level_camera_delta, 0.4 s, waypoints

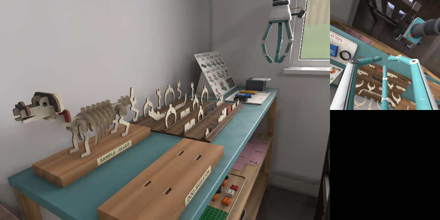R 451 89 927, 0 100 0, -56 0 -83, 23, tips 0 -18 200, 15 9 199, -16 9 200. Base. Camera 342, -1 29 96, 100 5 0

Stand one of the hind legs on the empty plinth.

R498500499500500500501i500500500m500500500 B523518609
